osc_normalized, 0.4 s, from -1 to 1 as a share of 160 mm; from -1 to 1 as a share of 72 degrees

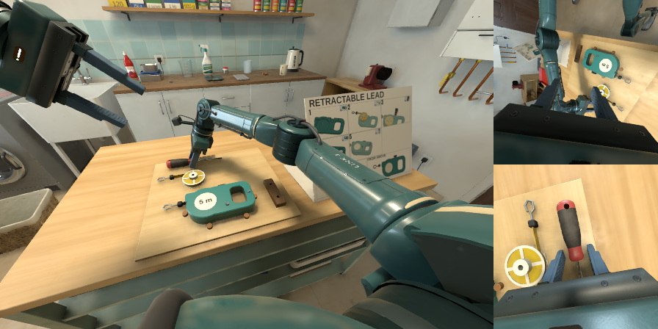R 648 -30 24, 8 42 -90, 99 -11 4, 42. L 441 48 308, -7 -72 -69, 7 68 -73, 60. Base. Camera 109 -33 400, 73 -30 -62, -38 -93 0

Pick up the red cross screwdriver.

[0.000, 0.000, 0.000, 0.000, 0.000, 0.000, 1.00, 0.000, 0.000, 0.000, 0.000, 0.000, 0.000, -0.08, 0.000, 0.000, 0.000]
